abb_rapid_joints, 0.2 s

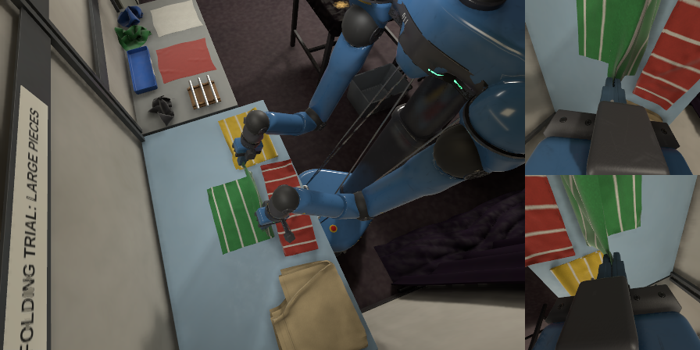R joints -14 11 121 -6 -113 -78, 508 -129 985, 34 -1 -94, 94 -1 34, 6. L joints -13 10 119 -4 -111 -81, 511 128 969, 31 -1 -95, -95 3 -31, 2. Torso joints 696. Base. Camera 550 319 1826, -10 -39 -91, -94 34 -4
T_ROB_R: MoveAbsJ [-14.1,10.6,121.4,-5.6,-112.8,-78.0], vmax, fine, tool0;
T_ROB_R: g_MoveTo 5.8;
T_ROB_L: MoveAbsJ [-13.4,10.4,118.6,-4.0,-111.1,-80.6], vmax, fine, tool0;
T_ROB_L: g_MoveTo 2.4;
Set_torso [696.1];
Set_base [0.0,0.0,0.0];

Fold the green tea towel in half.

T_ROB_R: MoveAbsJ [-12.9,14.4,115.1,-4.5,-113.0,-78.0], vmax, fine, tool0;
T_ROB_R: g_MoveTo 1.3;
T_ROB_L: MoveAbsJ [-12.5,13.8,113.1,-3.1,-111.4,-80.4], vmax, fine, tool0;
T_ROB_L: g_MoveTo 1.7;
Set_base [0.0,0.1,0.0];
